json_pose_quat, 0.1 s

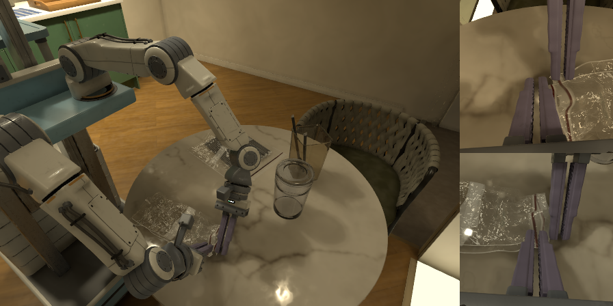R 811 53 786, -9 69 -72, 99 13 0, 5. L 842 77 776, 14 -64 -75, -98 -19 -2, 6. Camera 1072 -223 1411, -43 63 -64, 83 56 0
{"right": {"position": [0.811, 0.053, 0.786], "rotation": [0.282, -0.613, -0.695, -0.248], "gripper": 0.005}, "left": {"position": [0.842, 0.077, 0.776], "rotation": [0.215, 0.721, -0.598, 0.278], "gripper": 0.006}}

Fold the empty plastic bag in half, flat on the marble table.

{"right": {"position": [0.804, 0.038, 0.817], "rotation": [0.266, -0.621, -0.699, -0.235], "gripper": 0.008}, "left": {"position": [0.842, 0.081, 0.809], "rotation": [0.211, 0.722, -0.599, 0.275], "gripper": 0.008}}
